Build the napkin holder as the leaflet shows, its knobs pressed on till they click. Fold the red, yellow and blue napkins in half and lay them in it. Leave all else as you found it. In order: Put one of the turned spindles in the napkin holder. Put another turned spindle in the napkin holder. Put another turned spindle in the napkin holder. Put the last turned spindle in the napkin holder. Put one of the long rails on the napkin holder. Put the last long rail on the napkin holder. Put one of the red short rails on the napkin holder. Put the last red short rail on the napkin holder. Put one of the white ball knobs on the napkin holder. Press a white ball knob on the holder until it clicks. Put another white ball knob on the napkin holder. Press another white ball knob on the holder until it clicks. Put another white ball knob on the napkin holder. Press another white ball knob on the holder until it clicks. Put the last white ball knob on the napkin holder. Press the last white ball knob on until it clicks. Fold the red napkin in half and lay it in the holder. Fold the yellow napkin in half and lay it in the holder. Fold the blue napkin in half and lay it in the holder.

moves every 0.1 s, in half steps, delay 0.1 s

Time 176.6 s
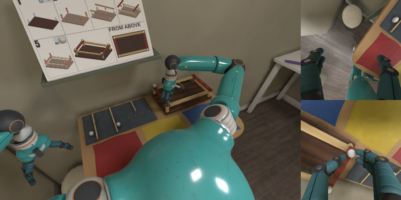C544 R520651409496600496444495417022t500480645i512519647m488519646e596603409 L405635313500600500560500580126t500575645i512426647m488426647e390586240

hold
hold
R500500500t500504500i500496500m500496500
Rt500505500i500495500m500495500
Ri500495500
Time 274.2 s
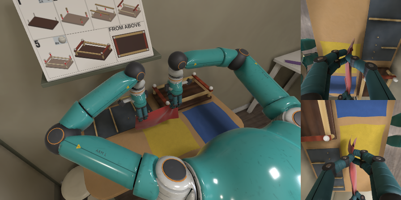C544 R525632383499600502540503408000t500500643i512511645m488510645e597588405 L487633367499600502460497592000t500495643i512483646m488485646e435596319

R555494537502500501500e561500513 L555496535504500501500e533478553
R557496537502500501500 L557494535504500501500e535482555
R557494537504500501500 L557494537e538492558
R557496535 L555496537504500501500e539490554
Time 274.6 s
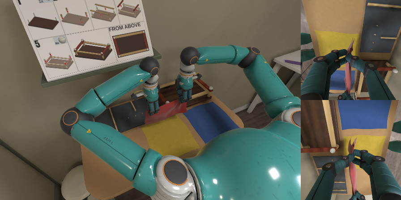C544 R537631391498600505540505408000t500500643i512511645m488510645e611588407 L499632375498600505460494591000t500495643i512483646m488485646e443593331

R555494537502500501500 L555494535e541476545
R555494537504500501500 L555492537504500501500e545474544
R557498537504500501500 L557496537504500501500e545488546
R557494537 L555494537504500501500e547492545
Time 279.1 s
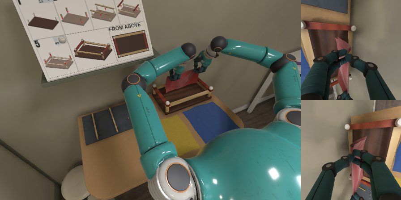C544 R564629455479584549534554423000t500500643i512511646m488510645e646596404 L525629439478584549466446577000t500495643i512483646m488485646e482588361

R492516523505500503500 L491518521
R492518519504500501500 L492518519504500501500
R494520518 L492518517
R494520516502500501500 L492520517502500501500
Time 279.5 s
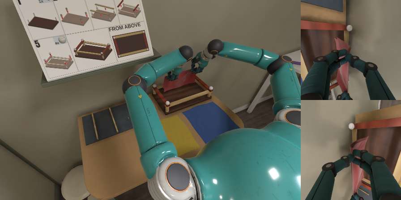C544 R562632459477582552533557425000t500500643i512511646m488510645e645598405 L524633443478583552467444576000t500495643i512483646m488485646e482590362

R493518514502500501500 L493520514502500501500
R495518514502500501500 L495518512502500501500
R496514509502500501500 L494512510502500501500
R498510507 L496508507
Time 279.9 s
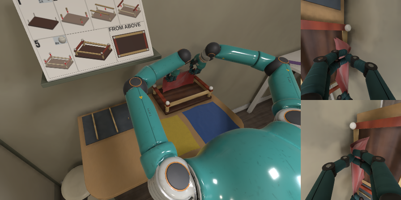C544 R561636462477581553532558425000t500500643i512511646m488510645e644600406 L522637446477581553467442575000t500495643i512483646m488485646e482593362

hold
hold
hold
hold
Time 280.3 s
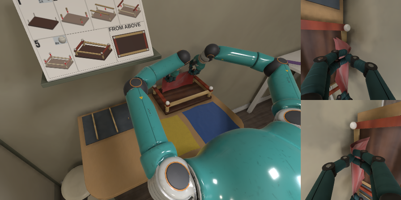C544 R560637463476581554532559426000t500500643i512511646m488510645e643601406 L522638447477581554468441574000t500495643i512483646m488485646e482593363

hold
hold
hold
hold
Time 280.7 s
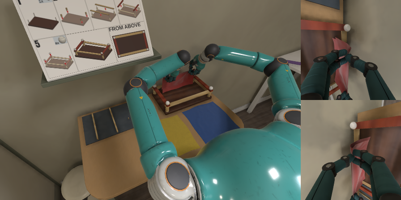C544 R560637463476581554532559426000t500500643i512511646m488510645e643601406 L522638447477581554468441574000t500495643i512483646m488485646e482593363

hold
hold
R499502502502500499500 L499502502502500501500
R498502507502500501500 L497504505504500501500
R496504509505500503500 L496506507507500502500
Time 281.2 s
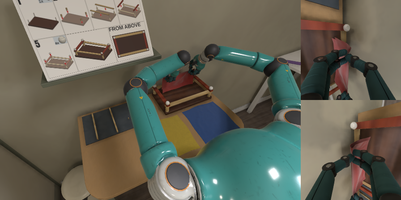C544 R560638464476580555532559426000t500500643i512511646m488510645e643601406 L522638448476580555468440574000t500495643i512483646m488485646e482593363

R495506514507500502500 L494506510507500504500
R494508516509500502500 L495510512509500504500
R492510519509500504500 L497514511511500503500
R494512516507500504500 L497516505505500503500
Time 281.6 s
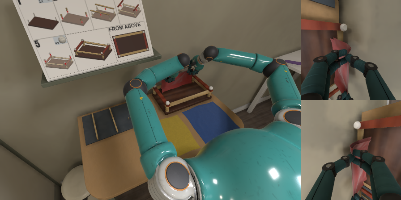C544 R559639467475577559531564429000t500500643i512511646m488510645e643603406 L521640450474576560469435570000t500495643i512483646m488485646e482595363

R496514509 L500518500
R499518502 L503520495496500499500
R503522495498500499500 L504522491495500497500
R506522490495500497500 L503520489493500496500e498498499
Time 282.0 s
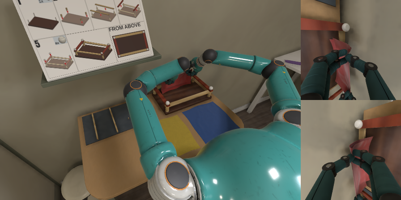C544 R558642468474576560530566431000t500500643i512511646m488510645e643605407 L521644450474576559470435570000t500495643i512483646m488485646e482597363

R505520488493500496500 L503520489491500496500
R507520486491500496500e498498501 L505518488491500496500
R507522486491500496500e500498500 L505520486491500496500
R507518486491500496500e500498500 L505518486491500496500
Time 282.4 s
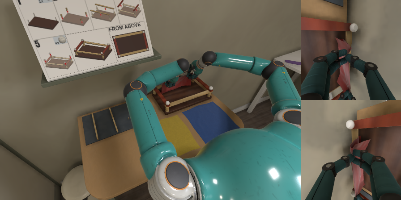C544 R559648465476580555532560427000t500500643i512511646m488510645e643605407 L522649447477581554468441574000t500495643i512483646m488485646e482597363

R508518483488500495500 L507518486488500495500
R508514481488500495500 L507516486488500495500
R509516481488500495500 L508516483488500495500
R508516481488500495500 L508514483488500495500
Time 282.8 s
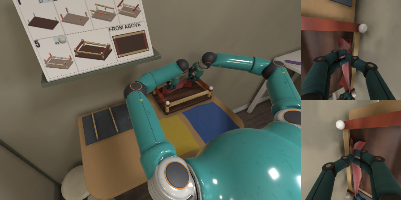C544 R561651461479585548534552422000t500500643i512511646m488510645e643606407 L524653443480586547465449579000t500495643i512483646m488485646e482599363

R508516481488500495500 L508514483489500497500
R508516481486500495500 L508516481488500495500
R509514481486500495500 L508514481488500495500
R509512481486500495500 L506512482486500495500
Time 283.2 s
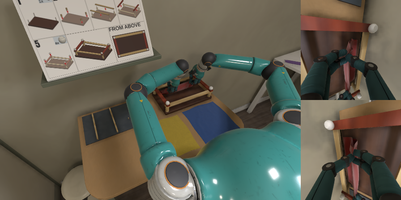C544 R563655457483590540536543417000t500500643i512511646m488510645e643606407 L525656439483590539464457583000t500495643i512483646m488485646e482601364

R509512481486500495500 L508512483486500495500
R509512481486500493500 L508512483488500495500
R508510481488500493500 L506510484488500495500
R506508484490500494500 L505508486490500494500
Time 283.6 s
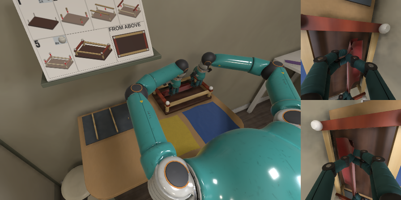C544 R565657453486594532538535414000t500500643i512511646m488510645e643606407 L527658436486594532463465586000t500495643i512483646m488485646e482602364

R507506486491500496500 L505506488491500496500
R505506488493500498500 L504504491493500498500
R504504493495500497500 L502502493495500497500
hold
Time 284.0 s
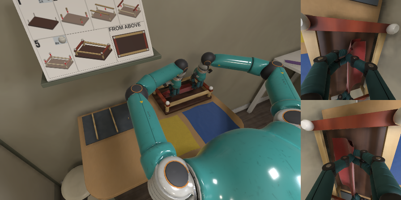C544 R566659450489596526539528412000t500500643i512511646m488510645e642606407 L528659433489596526462472588000t500495643i512483646m488485646e482603364

L500502500
hold
L500500500
hold
hold
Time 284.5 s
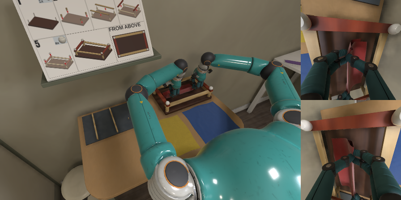C544 R566659450489596526539528412000t500500643i512511646m488510645e642606407 L528660433489596525461473588000t500495643i512483646m488485646e482603364

R500500500496500499500 L499500498498500499500
R501502498491500498500 L501502498493500498500
R501502498488502495500 L501504496489500497500
R501504496486500493500 L503504495486500495500
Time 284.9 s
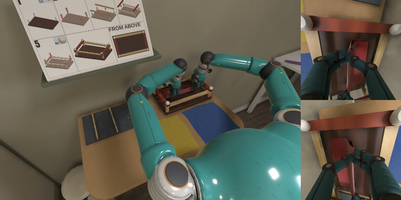C544 R567659449490597521539523411000t500500643i512511646m488510645e641606407 L528660433490597522461476589000t500495643i512483646m488485646e483603364

R501504496488500495500 L503504495486500493500
R503502497491500496500 L501504496488500495500
R501500498493500498500
L501500498
